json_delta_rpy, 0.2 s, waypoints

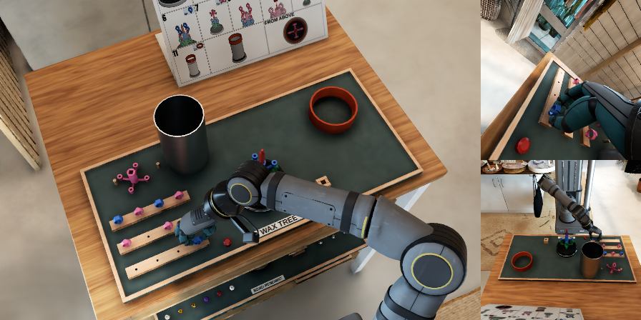R 434 161 40, 0 0 -100, 24 97 0, 15, tips 13 26 104, 20 55 105, 5 52 105. Base. Camera 103 209 968, 43 -19 -88, -41 -91 -1

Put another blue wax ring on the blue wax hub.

{"arm": {"position": {"x": 8.9, "y": -9.4, "z": 21.9}, "rotation": {"roll": -0.4, "pitch": -0.1, "yaw": 0.0}, "grip": 0.16, "thumb": {"thumb_x": 0.7, "thumb_y": 1.9, "thumb_z": -0.5}, "index": {"index_x": -1.0, "index_y": -1.0, "index_z": -1.0}, "middle": {"middle_x": 0.0, "middle_y": 0.7, "middle_z": -0.1}}, "base": {"forward": -0.3, "left": 0.3, "turn_left": 0.0}}
